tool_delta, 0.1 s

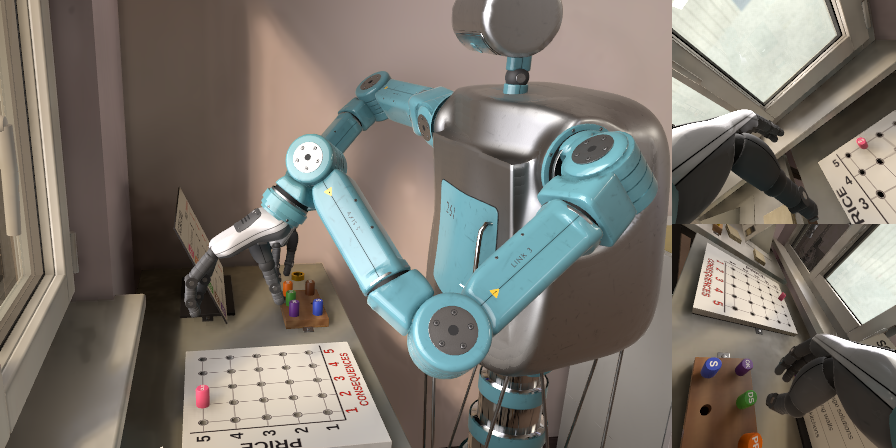R -101 541 1328, 0 100 0, -53 0 -85, 28, tips 15 25 124, 24 68 125, 6 68 125. L -123 380 829, 0 100 0, 96 0 28, 96, tips 15 12 123, 21 -106 124, 4 -106 125. Base. Camera 639, 1 30 95, 100 -4 0

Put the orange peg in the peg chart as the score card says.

R488470502501500501500t500500500i500500500m500500500 L500500500 B500500500
